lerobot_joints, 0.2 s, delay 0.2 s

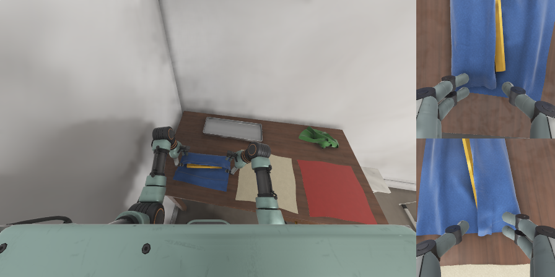R joints -1 -6 100 20 -91 12, 445 -111 847, 14 42 -90, 98 -20 6, 50, tips 0 -34 146, 12 33 147, -12 33 147. L joints 12 -7 88 6 -100 -7, 481 142 847, 0 -22 -98, -99 16 -3, 50, tips 0 34 146, 12 -33 147, -12 -33 147. Torso joints 807. Base. Head 0 55. Camera 126 0 1558, 57 0 -82, 0 -100 0
{"right_j1.pos": -1.1, "right_j2.pos": -5.5, "right_j3.pos": 100.3, "right_j4.pos": 19.5, "right_j5.pos": -90.6, "right_j6.pos": 11.9, "right_grip.pos": 40, "right_thumb_x.pos": 0.0, "right_thumb_y.pos": -34.1, "right_thumb_z.pos": 145.6, "right_index_x.pos": 11.5, "right_index_y.pos": 32.9, "right_index_z.pos": 146.8, "right_middle_x.pos": -11.5, "right_middle_y.pos": 32.9, "right_middle_z.pos": 146.8, "left_j1.pos": 11.7, "left_j2.pos": -7.1, "left_j3.pos": 88.1, "left_j4.pos": 5.8, "left_j5.pos": -99.7, "left_j6.pos": -7.2, "left_grip.pos": 39, "left_thumb_x.pos": 0.0, "left_thumb_y.pos": 33.7, "left_thumb_z.pos": 145.8, "left_index_x.pos": 11.5, "left_index_y.pos": -33.1, "left_index_z.pos": 146.6, "left_middle_x.pos": -11.5, "left_middle_y.pos": -32.7, "left_middle_z.pos": 146.8, "t1.pos": 807.5, "forward.pos": 0.0, "left.pos": 0.0, "turn_left.pos": 0.0, "pan.pos": 0.1, "tilt.pos": 54.9}

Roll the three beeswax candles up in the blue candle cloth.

{"right_j1.pos": -1.2, "right_j2.pos": -5.3, "right_j3.pos": 98.5, "right_j4.pos": 19.7, "right_j5.pos": -88.8, "right_j6.pos": 11.3, "right_grip.pos": 40, "right_thumb_x.pos": 0.0, "right_thumb_y.pos": -34.4, "right_thumb_z.pos": 145.7, "right_index_x.pos": 11.5, "right_index_y.pos": 32.6, "right_index_z.pos": 146.6, "right_middle_x.pos": -11.5, "right_middle_y.pos": 32.7, "right_middle_z.pos": 146.6, "left_j1.pos": 11.7, "left_j2.pos": -6.9, "left_j3.pos": 86.3, "left_j4.pos": 6.0, "left_j5.pos": -97.8, "left_j6.pos": -7.4, "left_grip.pos": 39, "left_thumb_x.pos": 0.0, "left_thumb_y.pos": 33.7, "left_thumb_z.pos": 145.9, "left_index_x.pos": 11.5, "left_index_y.pos": -32.5, "left_index_z.pos": 146.6, "left_middle_x.pos": -11.5, "left_middle_y.pos": -32.6, "left_middle_z.pos": 146.7, "t1.pos": 807.5, "forward.pos": 0.0, "left.pos": 0.0, "turn_left.pos": 0.0, "pan.pos": 0.1, "tilt.pos": 54.9}
